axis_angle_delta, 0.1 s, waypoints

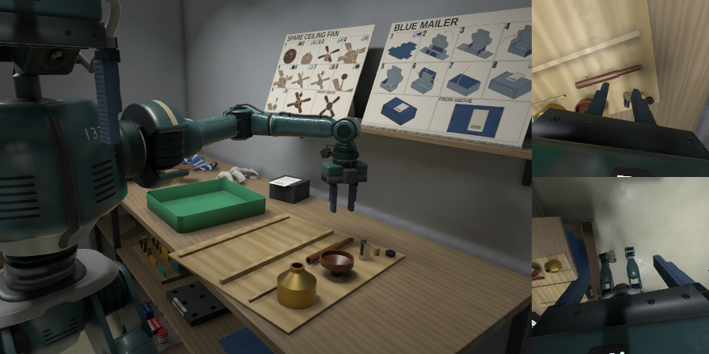R 404 -99 423, 0 0 -100, 0 -100 0, 110. L 243 644 131, 0 0 -100, 55 84 0, 40. Base. Camera 756 -196 477, -66 70 -26, 72 69 1

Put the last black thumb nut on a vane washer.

right position: 0.0 0.0 0.1
left position: 7.8 0.5 -1.0; rotation: -0.01 0.00 1.00 19.9
base: 0.0 0.0 0.0
